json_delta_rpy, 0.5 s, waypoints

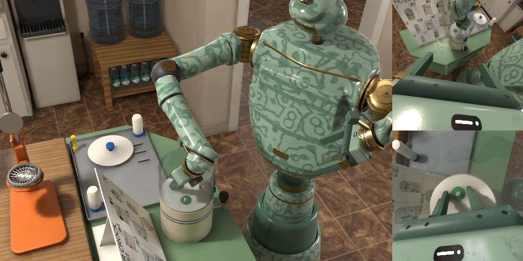R 446 -183 170, -6 -49 -87, -99 14 -1, 42. L 333 200 440, 26 -70 -66, -94 -35 0, 110. Base. Camera 1227 512 1266, -59 -48 -65, -64 77 2

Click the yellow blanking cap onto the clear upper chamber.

{"right": {"position": {"x": 2.9, "y": -7.9, "z": 119.8}, "rotation": {"roll": 2.1, "pitch": -1.5, "yaw": 17.3}}, "left": {"position": {"x": -0.1, "y": -0.2, "z": 0.0}}, "base": {"forward": 0.2, "left": -0.1, "turn_left": 0.0}}
